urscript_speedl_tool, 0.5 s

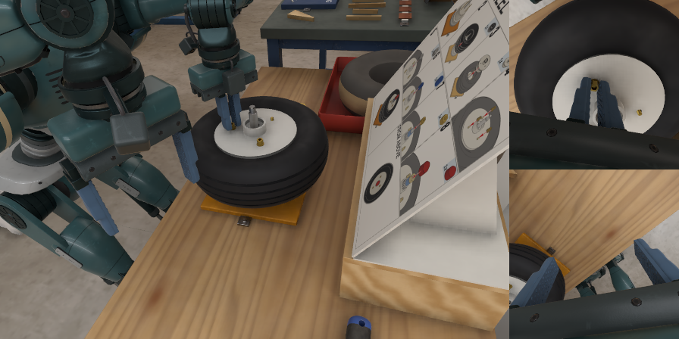R -145 273 287, 1 100 0, -74 1 -68, 97. L -82 371 580, 0 100 0, 82 0 57, 10. Base. Camera 529, -7 65 76, 100 10 0

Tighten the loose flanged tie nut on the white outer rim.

speedl(in_tool([0.000, 0.000, 0.000, 0.00, 0.00, 0.00]), a=5) # right
rq_move(30) # right
speedl(in_tool([0.002, 0.000, 0.002, 0.00, 0.00, 0.00]), a=5) # left
rq_move(196) # left
set_base([0.000, 0.000, 0.000])
